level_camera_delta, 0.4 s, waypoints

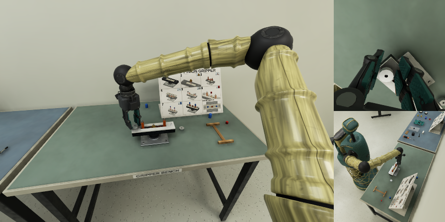R -168 392 525, 0 100 -1, 78 1 62, 33. Head -14 32. Camera 486, 0 53 85, 100 0 0

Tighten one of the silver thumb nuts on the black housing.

R495499491501432500501
